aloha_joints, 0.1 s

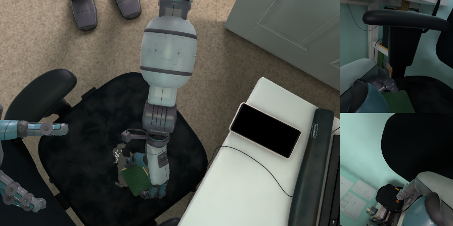R joints 21 6 0 128 32 -37 69, 671 -114 981, 55 83 -4, 83 -55 -4, 119, tips 21 -14 152, 30 130 154, 6 130 155. L joints 41 9 -28 69 14 -27 53, 771 -7 513, 18 -59 -79, -96 -28 0, 77, tips 22 -9 153, 30 -105 154, 6 -107 154. Torso joints 448. Camera 688 114 1678, -7 2 -100, 26 96 0
[0.717, 0.149, -0.497, 1.198, 0.247, -0.473, 0.929, 0.65, 0.022, -0.009, 0.153, 0.030, -0.105, 0.154, 0.006, -0.107, 0.154, 0.359, 0.109, -0.007, 2.225, 0.555, -0.653, 1.210, 1.00, 0.021, -0.014, 0.152, 0.030, 0.130, 0.154, 0.006, 0.130, 0.155, 0.448]

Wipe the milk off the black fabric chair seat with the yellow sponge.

[0.733, 0.103, -0.486, 1.162, 0.207, -0.473, 0.934, 0.52, 0.022, -0.014, 0.153, 0.030, -0.104, 0.154, 0.006, -0.105, 0.154, 0.359, 0.109, -0.007, 2.225, 0.557, -0.653, 1.210, 1.00, 0.021, -0.014, 0.152, 0.030, 0.130, 0.154, 0.006, 0.130, 0.155, 0.448]
